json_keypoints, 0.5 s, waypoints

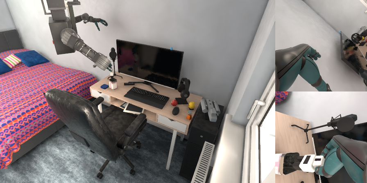R 398 -64 241, 55 -23 -80, 43 90 4, 16, tips 14 25 124, 15 68 125, 6 45 63, -10 43 55. L 440 321 605, 54 -13 -83, -64 57 -51, 96, tips 15 12 123, 21 -106 124, 4 -106 125, -13 -107 122. Base. Camera -10 -1678 1023, 35 76 -55, 91 -41 1
{"right": {"points": [331.5, -36.6, 337.4, 389.8, -80.6, 240.5, 405.5, -48.0, 241.8], "thumb": [14.2, 25.1, 123.8], "index": [14.6, 67.8, 124.9], "middle": [6.3, 44.8, 62.9], "ring": [-9.9, 42.8, 55.2]}, "left": {"points": [374.9, 335.9, 704.3, 402.8, 353.6, 575.2, 477.5, 287.5, 634.5], "thumb": [15.0, 12.0, 123.1], "index": [21.1, -105.7, 124.2], "middle": [4.0, -106.2, 125.3], "ring": [-12.6, -106.9, 121.5]}, "base": [0.0, 0.0, 0.000]}

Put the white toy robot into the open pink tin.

{"right": {"points": [354.1, -45.1, 267.7, 403.3, -75.8, 162.1, 412.4, -57.2, 162.9], "thumb": [16.1, 49.1, 116.0], "index": [18.6, 43.0, 116.1], "middle": [6.3, 44.8, 62.8], "ring": [-9.9, 42.0, 55.7]}, "left": {"points": [375.0, 335.7, 704.4, 403.0, 353.4, 575.2, 477.7, 287.3, 634.5], "thumb": [15.0, 11.9, 123.1], "index": [21.1, -105.6, 124.2]}}
